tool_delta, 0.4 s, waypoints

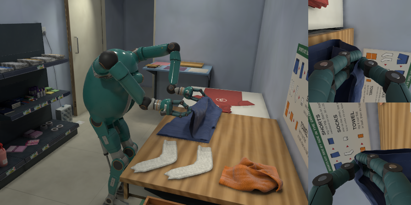R 188 450 1187, 96 3 -29, 0 99 12, 0, tips 0 -5 145, 12 3 147, -12 6 147. L 358 510 1610, 95 13 -27, 13 -99 -4, 0, tips 0 4 146, 12 -5 147, -12 -6 148. Base. Camera 1476, 1 33 94, 100 -3 0

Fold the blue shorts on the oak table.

R502535456505500500501t500525484i500478488m500479489 L500482487506499500500t500474483i500521489m500523487 B500500500
